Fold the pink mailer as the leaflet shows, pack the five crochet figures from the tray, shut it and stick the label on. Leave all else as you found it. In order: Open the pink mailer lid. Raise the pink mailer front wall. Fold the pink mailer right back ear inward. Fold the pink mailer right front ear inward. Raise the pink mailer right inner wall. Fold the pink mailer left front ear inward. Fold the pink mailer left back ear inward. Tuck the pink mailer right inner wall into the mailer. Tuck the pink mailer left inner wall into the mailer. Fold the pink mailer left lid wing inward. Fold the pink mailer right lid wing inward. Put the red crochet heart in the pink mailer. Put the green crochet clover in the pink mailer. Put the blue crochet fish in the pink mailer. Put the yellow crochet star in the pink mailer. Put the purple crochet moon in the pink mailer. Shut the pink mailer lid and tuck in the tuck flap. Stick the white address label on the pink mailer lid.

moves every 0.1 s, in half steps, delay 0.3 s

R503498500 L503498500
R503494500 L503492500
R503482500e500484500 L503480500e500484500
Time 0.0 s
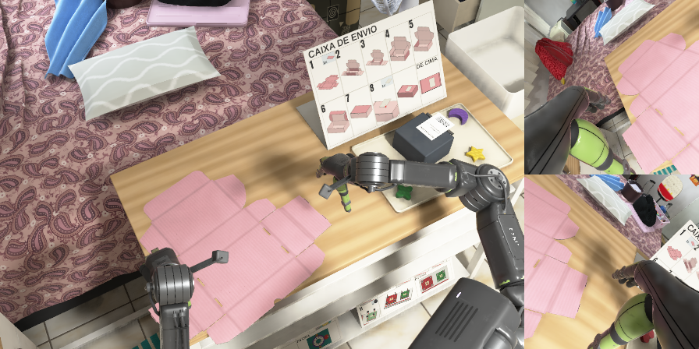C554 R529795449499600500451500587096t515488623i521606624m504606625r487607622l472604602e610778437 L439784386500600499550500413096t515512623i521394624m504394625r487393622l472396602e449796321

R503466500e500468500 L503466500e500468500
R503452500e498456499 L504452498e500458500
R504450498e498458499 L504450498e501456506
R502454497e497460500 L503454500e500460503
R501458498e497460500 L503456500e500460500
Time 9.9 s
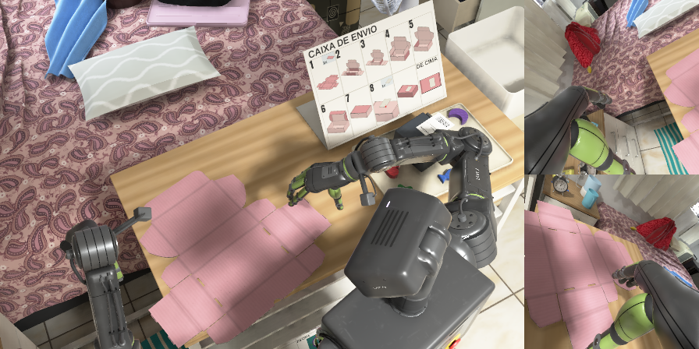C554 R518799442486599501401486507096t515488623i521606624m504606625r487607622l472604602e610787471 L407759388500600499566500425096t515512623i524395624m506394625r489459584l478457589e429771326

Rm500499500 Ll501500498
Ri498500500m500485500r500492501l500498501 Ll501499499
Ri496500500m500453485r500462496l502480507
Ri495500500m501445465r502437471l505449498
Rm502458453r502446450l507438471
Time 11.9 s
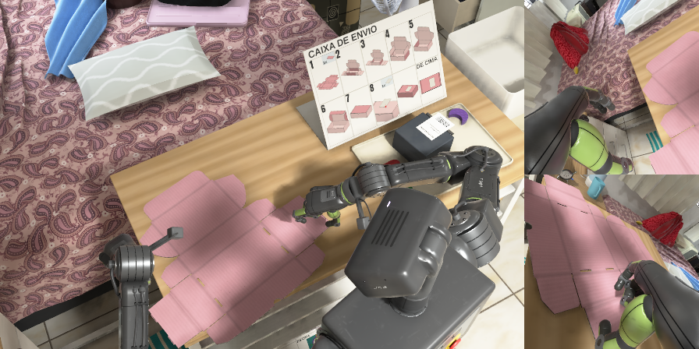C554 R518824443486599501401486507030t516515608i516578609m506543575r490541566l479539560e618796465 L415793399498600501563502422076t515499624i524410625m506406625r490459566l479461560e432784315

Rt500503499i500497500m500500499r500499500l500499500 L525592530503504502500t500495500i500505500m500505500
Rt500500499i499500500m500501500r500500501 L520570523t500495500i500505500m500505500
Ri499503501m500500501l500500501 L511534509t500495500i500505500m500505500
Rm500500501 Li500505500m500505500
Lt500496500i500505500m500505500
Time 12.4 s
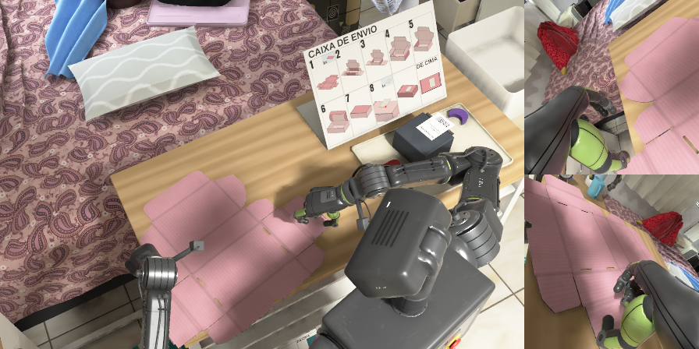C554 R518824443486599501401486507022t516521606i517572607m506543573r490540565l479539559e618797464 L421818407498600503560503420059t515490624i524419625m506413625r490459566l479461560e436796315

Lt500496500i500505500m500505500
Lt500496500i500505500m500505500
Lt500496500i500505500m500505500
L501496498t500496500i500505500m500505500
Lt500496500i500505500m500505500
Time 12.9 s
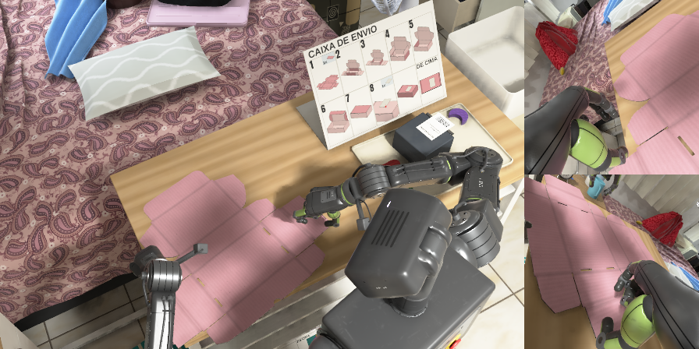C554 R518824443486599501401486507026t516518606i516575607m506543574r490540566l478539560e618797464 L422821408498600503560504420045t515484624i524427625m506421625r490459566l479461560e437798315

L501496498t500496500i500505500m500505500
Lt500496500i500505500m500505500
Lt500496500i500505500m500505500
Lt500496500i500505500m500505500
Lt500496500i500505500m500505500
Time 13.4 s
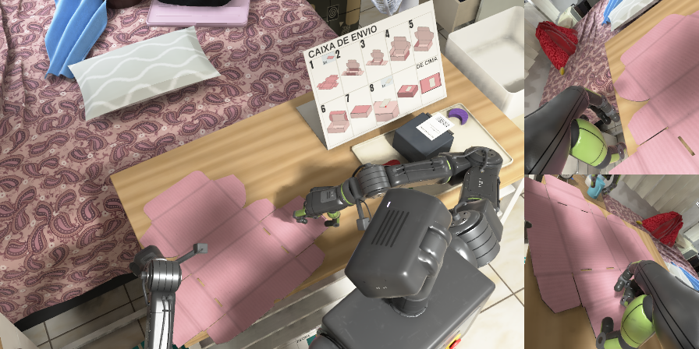C554 R518824443486599501401486507026t516518606i516575607m506543574r490540566l478539560e618797464 L422820408498600503560504420031t515478624i524434625m506429625r490459566l479461560e437798315

Lt500496500i500505500m500505500
Lt500496500i500505500m500505500
Lt500496500i500505500m500505500
Lt500496500i500505500m500505500
Lt500496500i500505500m500505500
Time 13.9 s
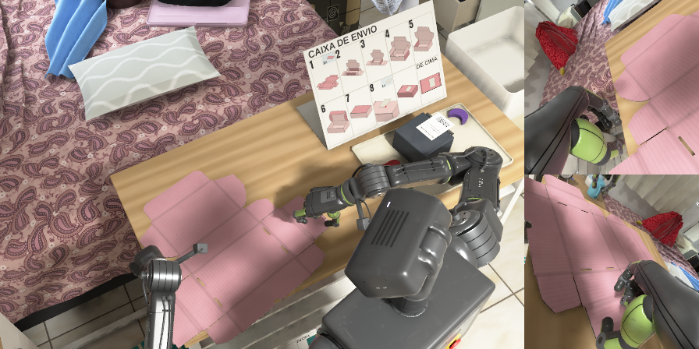C554 R518824443486599501401486507026t516518606i516575607m506543574r490540566l478539560e618797464 L422820408498600503560504420018t515472624i524442625m506437625r490459566l479461560e437798315

Lt499496500i500504500m500505500
Lt499495500m500505500
R501508498 L501506498t500495500m500505500
R500520497 L501520498t500495500m500504500
R500528497 L501528498t500495500
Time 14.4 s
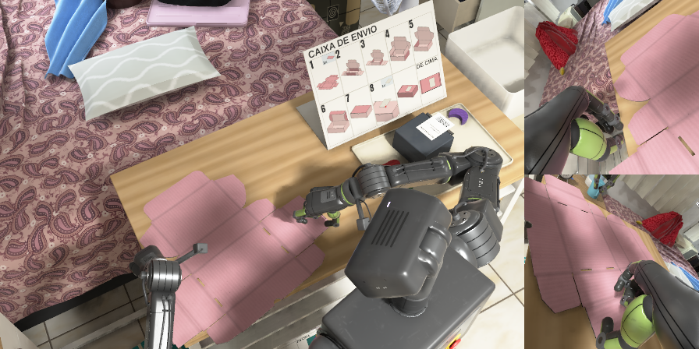C554 R518824443486599501401486507026t516518606i516575607m506543574r490540566l478539560e618797464 L422820408498600503560504420005t515466624i524449626m506445626r490459566l479461560e437798315

R500528497 L500530500t500495500
R500528497 L500530500t500498499i499501499m500502499
R500528497 L500528497t501491497i498505498m499505498r500500499l500500499
R500520500 L500518497t502482492i497509496m499509495r500500497l500500497
L501508498t503473487i496513494m499513492
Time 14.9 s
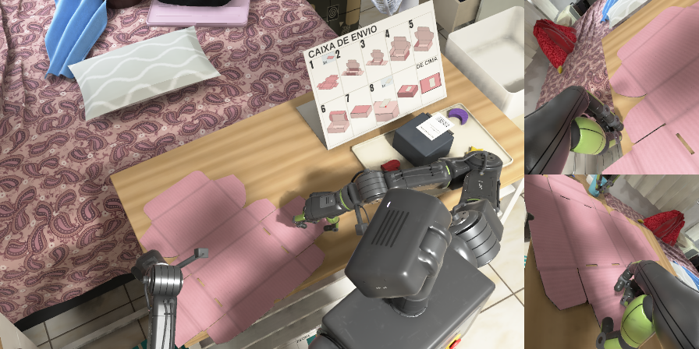C554 R517830442486599501401486507026t516518606i516575607m506543574r490540566l478539560e619799463 L422827408498600503560504420000t515460625i524449626m506449626r490459566l479461560e438800314

R501500498 Li497513494r500500497l501500497
Lr500500497l501499498
Ll501499498
R503502500 L501502498t503481490i495510495m501509495r500500497l500500498
R503510500 L501508498t502486492l500500498
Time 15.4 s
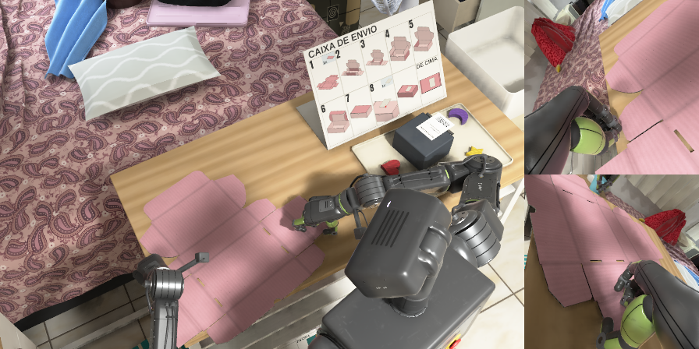C554 R517834442486599501401486507026t516518606i516575607m506543574r490540566l478539560e620801462 L422831408498600503560504420000t514455622i524451625m504452624r490460562l479460556e439802312

R503516500 L503514500t502488493m500503498r500499497l500500498
R501516498 L502516501r500499497l500499498
R501510498 L503510500l500499498
R501506498t502500500 Lr500499498
L501502498m500502500r500499499l500499499
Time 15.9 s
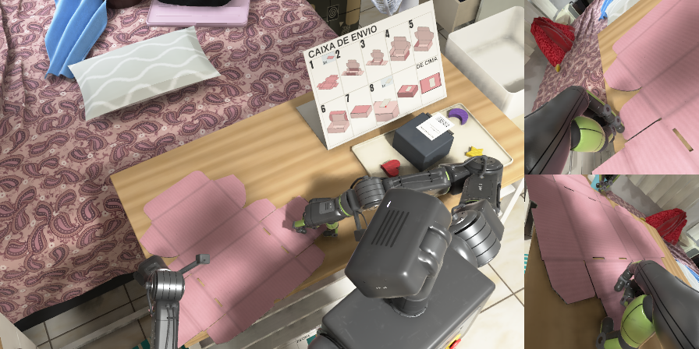C554 R517836442486599501401486507026t516518606i516575607m506543574r490540566l478539560e620801461 L422833408498600503560504420000t516446619i525454624m505459619r490459558l478460553e439802312

Lr500499499
R501506498500500500500 Lr500499499
Rt502499501 L500498497t503489494
Rt502499501 L496492495
L492492491
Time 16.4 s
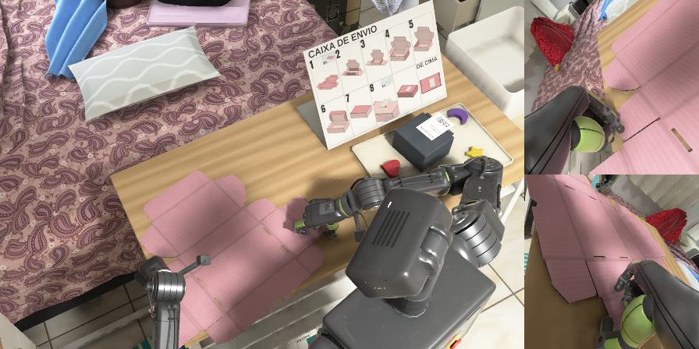C554 R517837442486599501401486507025t516519606i516575607m506543574r490540566l478539560e620802461 L422834408498600504560504420000t515445618i525454624m505460620r490458556l478458551e440803312

Rt501499501 L489496491
L492504494
L495506496
L498506499
hold
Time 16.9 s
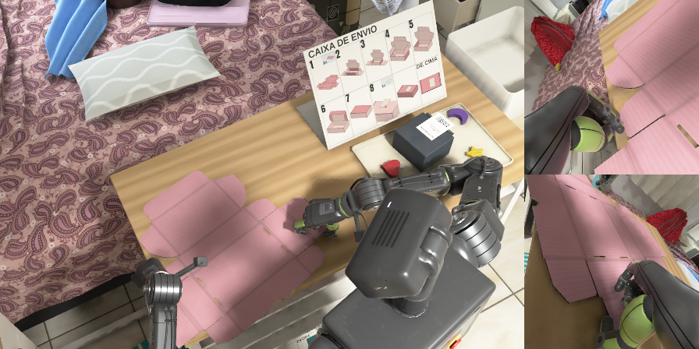C554 R517837442486599502401486507025t516519606i516575607m506543574r490540566l478539560e620802461 L420833406498600503560504420000t515444618i524454623m505460620r490457556l478458551e439802311

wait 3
Rt501498501
L502500501
hold
R500506500
Rt501499501
hold
R500506500
R498502503 L503504500
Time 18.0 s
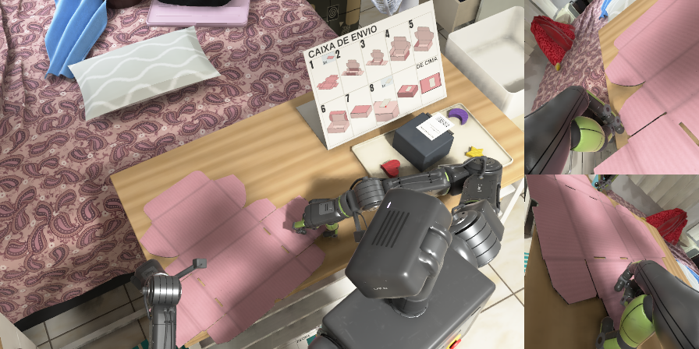C554 R517837442486599502401486507026t516518606i516575607m506543574r490540566l478539560e620802461 L420835406498600503560504420000t515444618i524455623m505460620r490457556l478458551e440802310

R495500506 L502508501
R493500510 L503508500
R496500512 L506508505
R507500520 L516508515
R520502530 L525508527
R527502534t499500500 L530508533i497505498
R527502534 L530508533
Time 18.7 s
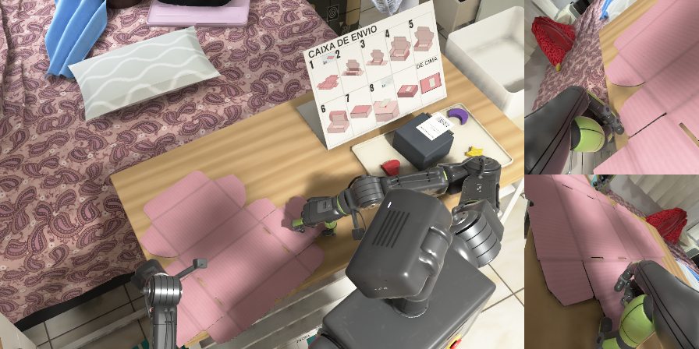C554 R516836444486599501401486507027t517518607i516575607m506543574r490540566l478539560e619802462 L420835407497600504560505420000t515444618i523456622m505460620r490457556l478458551e440803311

R526500532 L527508534
R523500533t499499501 L527508534i498507497
R521500531t499499501 L527508531
R521500529 L525508527
R520500526 L522508524i497506497
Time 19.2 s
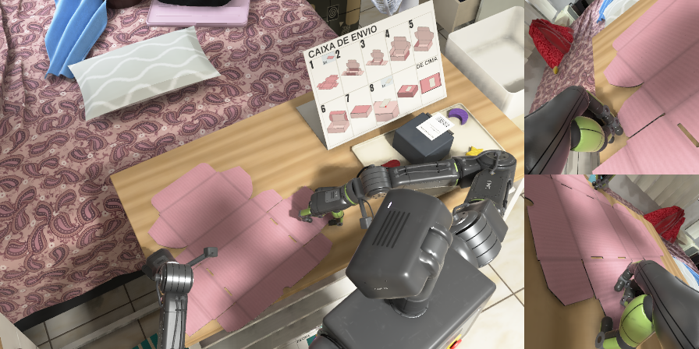C554 R522837452486599501401486507026t517519607i516575607m506543574r490540566l478539560e627795461 L426835414497600504560504420000t514444618i522456623m505461620r490457556l478458551e441806319

R515500519t499499500 L520508520i497505497
R509500512 L513508513
Li499507497
R500500500
Rt499500500
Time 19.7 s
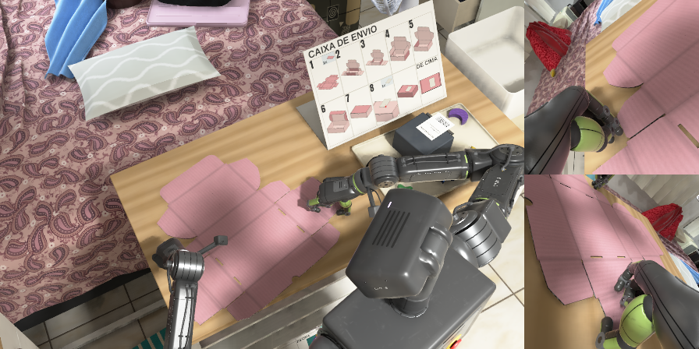C554 R527836459486599501401486507026t516518607i516575607m506543574r490540566l478539560e632789460 L431835421497600504560504420000t513444618i521456623m505461619r490457556l478458551e442809327

Li497504498
hold
R498486503500502500500 L508494499
R487448513498504499500 L518458499t504490495i498506497e490484510
R473424532498508496500t501500500 L540436503502504501500
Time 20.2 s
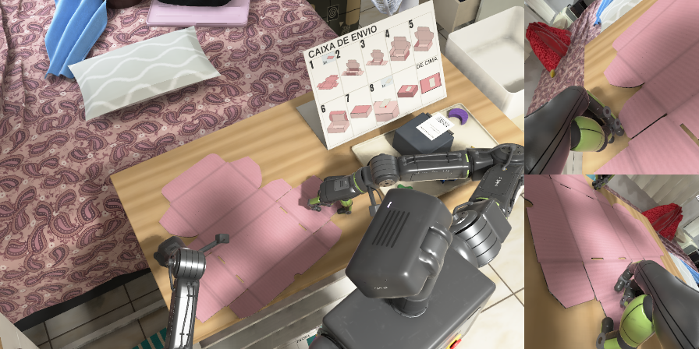C554 R527837459486599501401486507026t516518607i516575607m506543574r490540566l478539560e633789460 L431835422497600504560504420000t514444618i523458622m505461620r490457556l478458551e442809327

R455442559499516492500 L575454505505506504500
R440470578497520488500 L604486507505508504500
R434482586498522486500 L611500510505508504500
R431486583498522486500 L609500509505508504500
R426492577499520489500e398500525 L611498507505510504500
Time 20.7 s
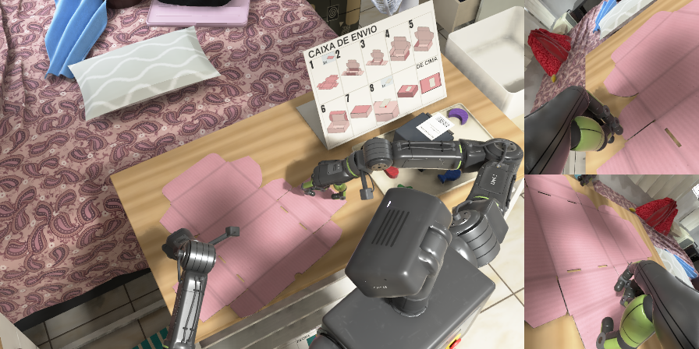C554 R523826465489599501401489512026t516518607i516575607m506543574r490540566l478539560e625789464 L438826423497600504559505419000t514443618i522455623m505460620r490457556l478458551e441807331

R419498569500516493500 L611498507506510505500
R413504564501512496500 L611500507508508503500
R410508562501512496500 L608502507506508502500
R408510560502512497500 L605504508505508504500e543518556
R409510556502510497500 L586512506503508502500e535516542
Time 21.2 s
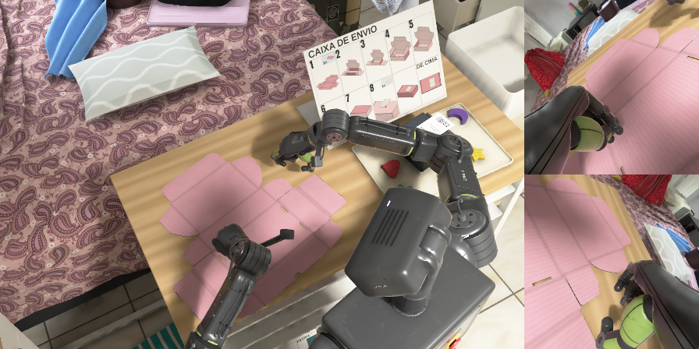C554 R505823487500600499405500531026t516519607i516575607m506543574r490540566l478539560e598792471 L468826426494599510552512415000t514443618i522455623m505460620r490457556l478458551e448815342

R416508554502510497500 L548526504e521516511
R425508548501508498500 L516536499500502500500
R452504529503504500500 L502532497
R484502508504502501500 L500528497
L501524498
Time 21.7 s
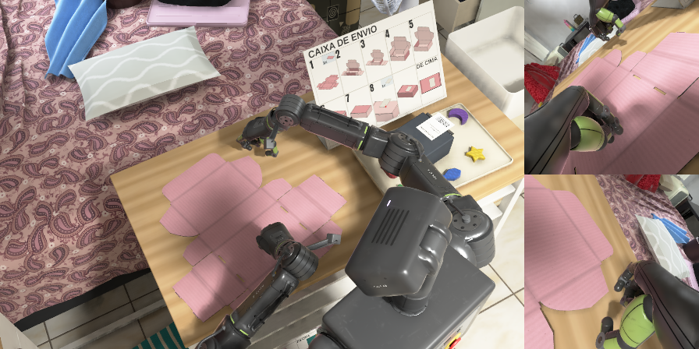C554 R479826505505600497409506541026t516519607i516575607m506543574r490540566l478539560e567788469 L494829429492599515545517413000t514443618i522455623m505460620r490457556l478458551e458820353

L502530497
hold
L502530494
R499500502
L502530494
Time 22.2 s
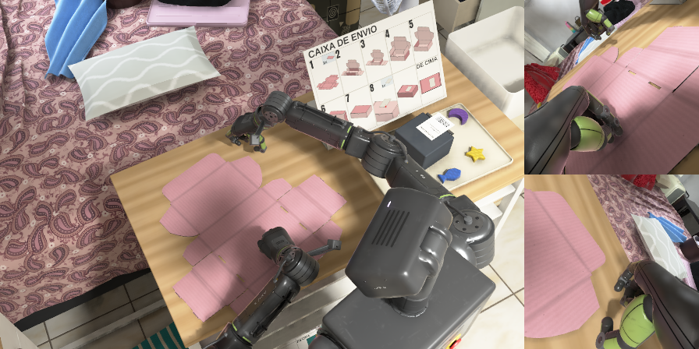C554 R473827509505600498410505543026t516519607i516575607m506543574r490540566l478539560e559785467 L494834429491598518545520413000t513443618i521457622m505460620r490457556l478458551e459822350

R497502498498500499500
R483522489496492489500
R473544482493486482500
R478548483495490486500
R492540494498496493500
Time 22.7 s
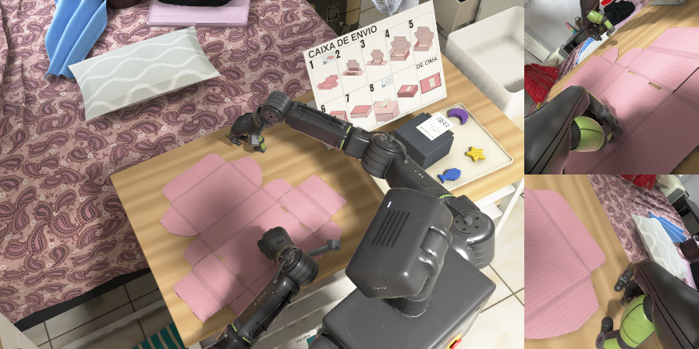C554 R472827509505600498410505543026t516519607i516575607m506543574r490540566l478539560e558785466 L494834429492598518545520413000t513443618i521458622m505460620r490457556l478458551e459822350

R500522500
hold
Ri500501501
hold
Ri500502502
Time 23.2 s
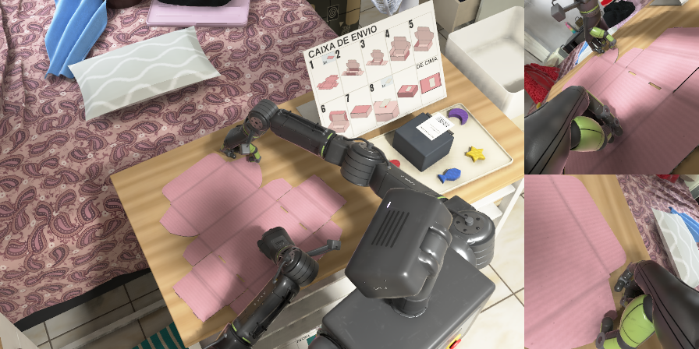C554 R468837506514599494408515536025t516519607i516574607m506543574r490540566l478539560e545783460 L494834429492598518545520413000t513443618i521458622m505460620r490457556l478458551e459822350

R508502493
R513500487
R515492484
R515482484
R511466486
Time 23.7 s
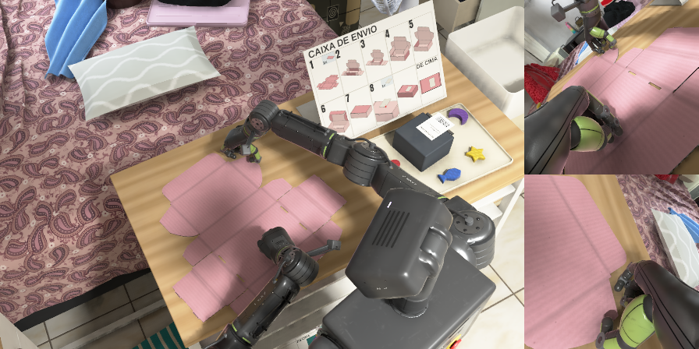C554 R469837506514599495408515536026t516519607i516575608m506543574r490540566l478539560e547784460 L494834429492598518545520413000t513443618i521457622m505460620r490457556l478458551e459822350

R509454485i501495499
R509448482i501492498
R513450477i502490497
R516454472i502488497e528488516
R519458469i502486496 Li499504498
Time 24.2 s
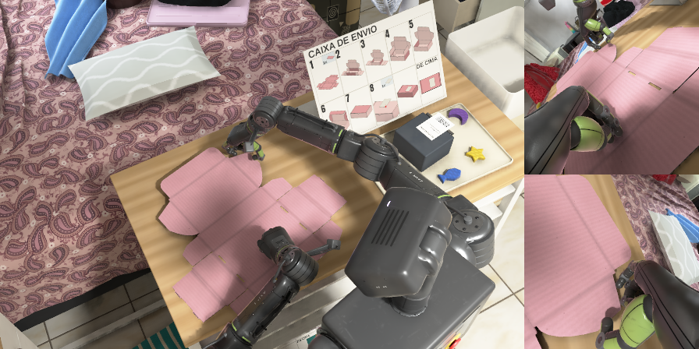C554 R471831503514599495408515537030t516518607i515583610m506543574r490540566l478539560e554785464 L494834429492598518545520413000t513443618i521458622m505460620r490457556l478458551e459822350

R521464463i503484496
R522464469i501494498
R521468476499498502500i500503501 Li499503499
R517474485499494502500i499505502
R496490512500484503500
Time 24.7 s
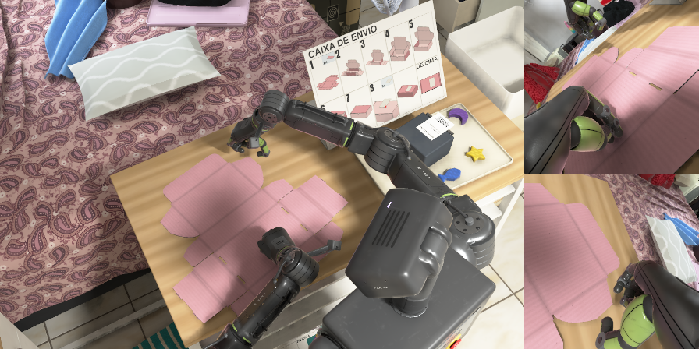C554 R476818496514599495408515537023t516518607i517570606m506543574r490540566l478539560e560782468 L494834429492598518545519413000t513443618i521459621m505460620r490457556l478458551e459822350

R473506542501476506500
R464524553501472508500i500501500
R468534551503472510500
R474544543503476510500
R479546537501480508500 Li499502500
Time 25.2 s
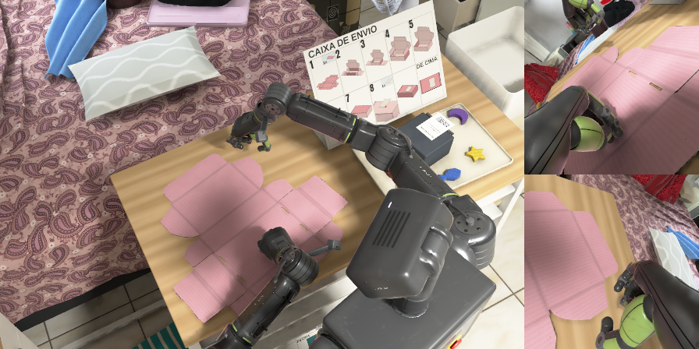C554 R475815499512599497404512524026t516519607i516574608m506543574r490540566l478539560e561781469 L494834429492598518545519413000t513443618i521460620m505460620r490457556l478458551e459822350

R486536525501486506500
hold
Li499502499
R502500501503500500500
hold
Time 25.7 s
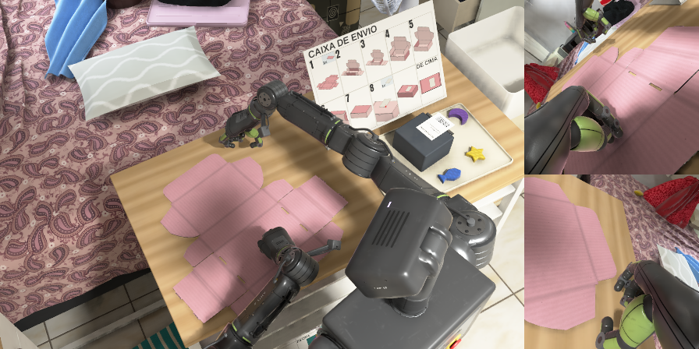C554 R469826509505600499400505506026t516519607i516575608m506543574r490540566l478539560e547777462 L494834429492598518545519413000t513443618i521460621m505460620r490457556l478458551e459822350

Li499503499
R500498500
hold
R498500499500504500500
R499510494498514496500
R502522491498524493500
R503526490499530492500
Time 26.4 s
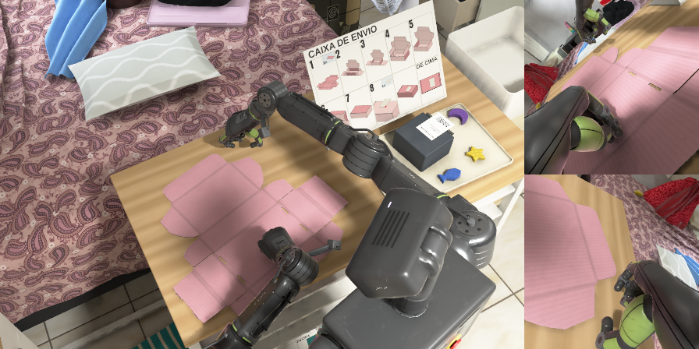C554 R469826509505600500400505506026t516519607i516575608m506543574r490540566l478539560e547777462 L494834429492598518545519413000t513443618i521459621m505460620r490457556l478458551e459822350

R503526490497530490500
R501528488497526490500
R501530488499522492500
R500530493501514496500
R502526497
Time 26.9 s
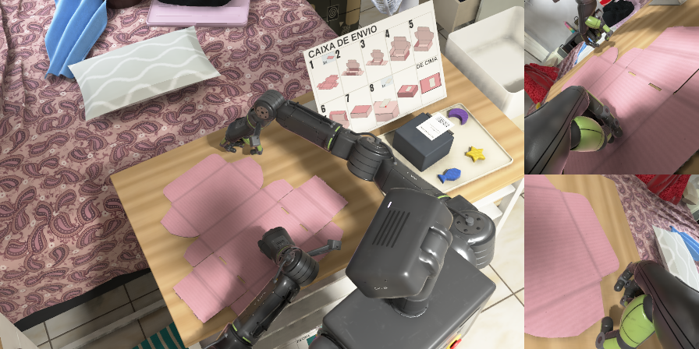C554 R470831507511599496404512527026t516519607i516575608m506543574r490540566l478539560e549782462 L494834429492598518545519413000t513443618i521459621m505460620r490457556l478458551e459822350

R501514498
hold
hold
R504502495
R507500490
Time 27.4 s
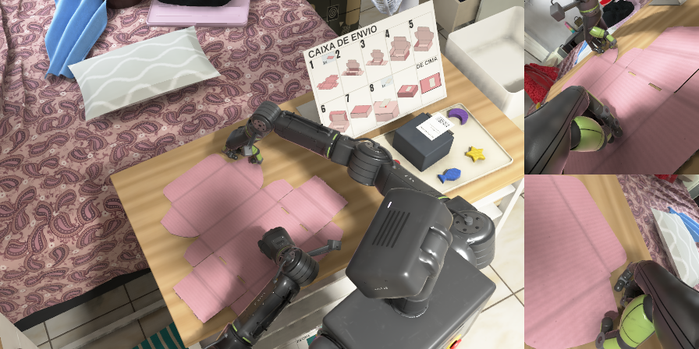C554 R470837505514599495408515537026t516519607i517575607m506543574r490540566l478539560e550785462 L494834429492598518545519413000t513443618i521459621m505460620r490457556l478458551e459822350

R510500487
R510500487
Ri500499501
R503502492i500496501
Ri501495500
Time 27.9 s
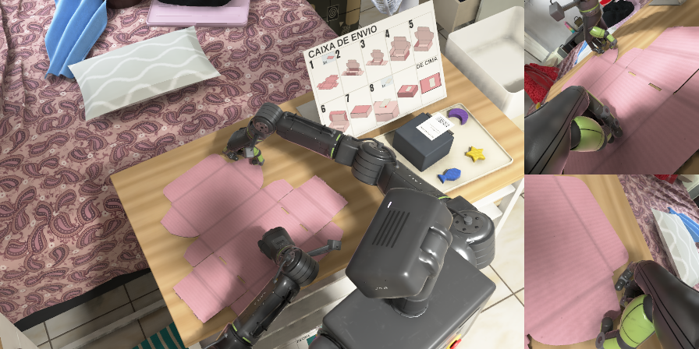C554 R471837503514599495408514537027t516519607i516578608m506543574r490540566l478539560e552787463 L494834429492598518545519413000t513443618i521460621m505461620r490457556l478458551e459822350

Ri501494500
Ri501493499
Ri501492499
hold
R503502492i501491498
R505498491
R505496491i502490498
R502492491i502489497
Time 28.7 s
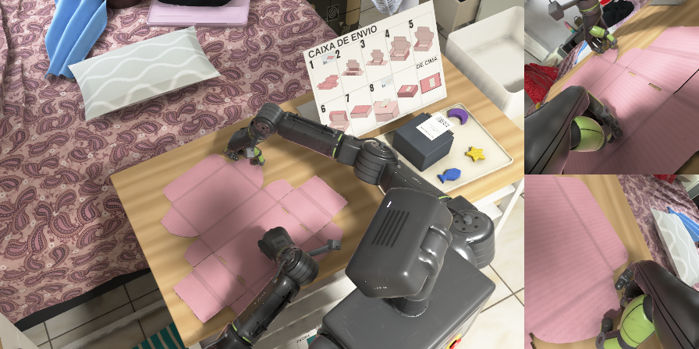C554 R471836503513599495408514538028t516518607i516579609m506543574r490540566l478539560e554787463 L494834429492598517545519413000t513443618i521460621m505461620r490457556l478458551e459822350

R502486491i502488496e504490505
R503484490i502487496
hold
Ri503486495
R500500490
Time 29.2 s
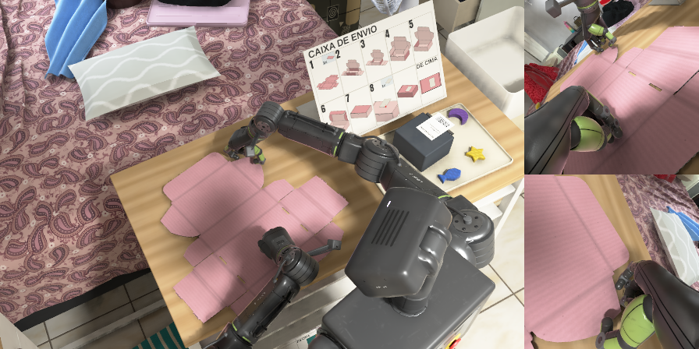C554 R472835503514599495409515538028t516518607i515579609m506543574r490540566l478539560e555786464 L494834429492598517545519413000t513443618i521460620m505461620r490457556l478458551e459822350

Ri503485495
hold
R501498488i503486495
R503486487498498499500
R507472485i503486495
R510460480
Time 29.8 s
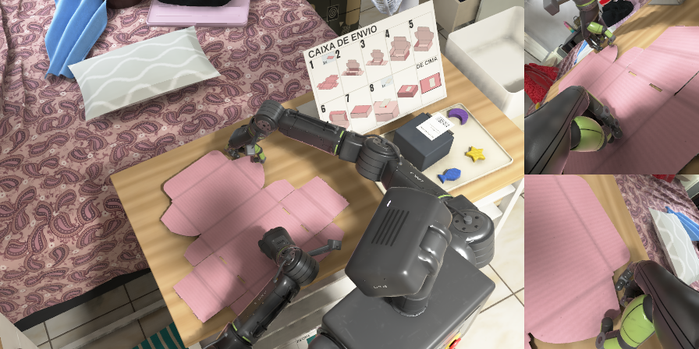C554 R472834503514599495409515538027t516518607i516577608m506543574r490540566l478539560e555786465 L494834429492598517545519412000t513443618i520461620m505461619r490457556l478458551e459822350

R511456476
R513454470i503486495
R514456465
R519460459
R523464457497496498500
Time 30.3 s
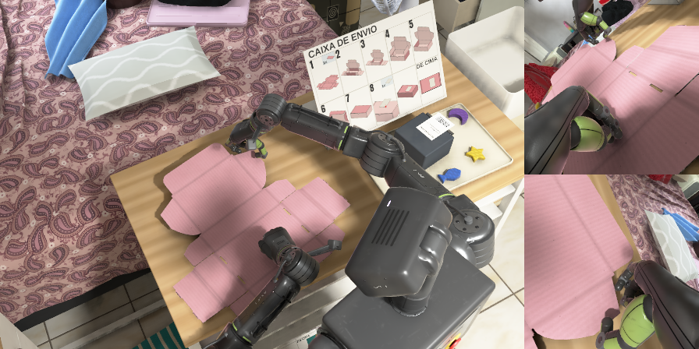C554 R474827502514599495409515539026t516519607i516576607m506543574r490540566l478539560e558784467 L495834429492598517545519412000t513443618i520461620m505461619r490457556l478458551e459822350

R525468458i501492499
R520474465498494499500i500496501
R498492496499484502500i500500502
R474512533501474506500i499503503
R462528549501468508500i499505503
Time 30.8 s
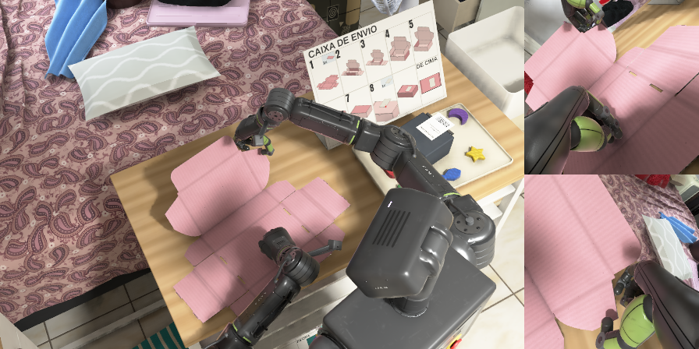C554 R479814494514599495409515539021t516519607i518565603m506543574r490540566l478539560e565782470 L495834429492598517545519412000t513443618i520461620m505461619r490457556l478458551e459822350

R463538552503468510500i499506503
R468548548503472510500i499506502
R474552543503476510500i499506501
R485534526502484507500i500505500
Ri500504500
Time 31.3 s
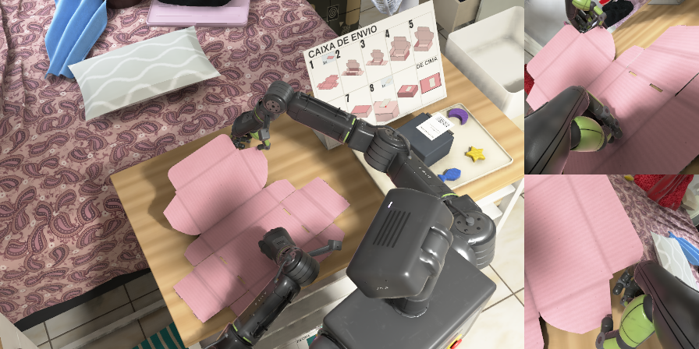C554 R475817500510599497403511522022t516518607i517568607m506543574r490540566l478539560e559781468 L495834429492598517545519412000t513443618i520461620m505461619r490457556l478458551e459822350

hold
Ri500502500
R500500497
R511506483i500501499
R524508466
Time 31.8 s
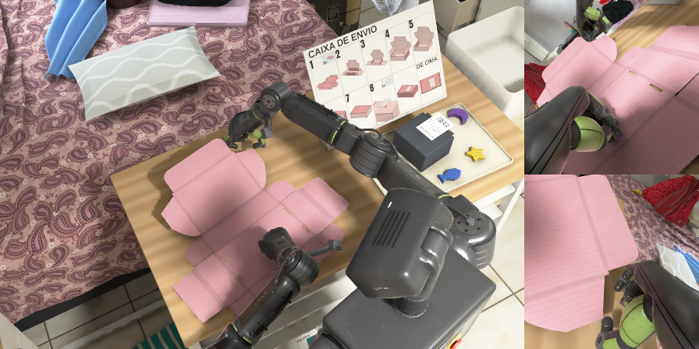C554 R471825508505600499400505508026t517518607i516575608m506543574r490540566l478539560e551780464 L495834429492598517545519412000t513443618i520461620m505461619r490457556l478458551e459822350

R530500455500500500500e570532524
R528480454
R526460457
R523450460
R522444461500496497500
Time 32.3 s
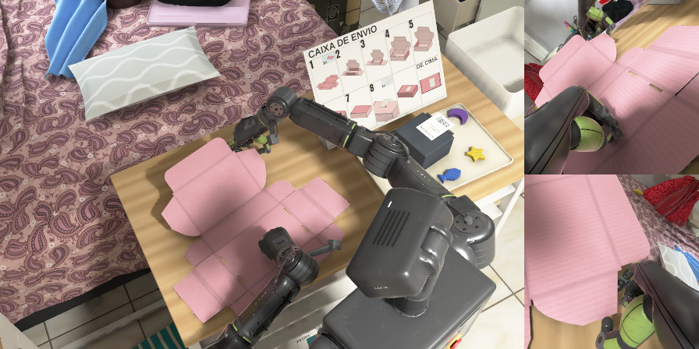C554 R476826503505600499401505509026t516519607i516576607m506543574r490540566l478539560e562786468 L494834429492598517545519412000t513443618i520461620m505461619r490457556l478458551e459822350

R525442461501494498500
R528442461501488498500i500500501
R532446459498482499500
R536448457498478499500i500499500
R538454454500474500500
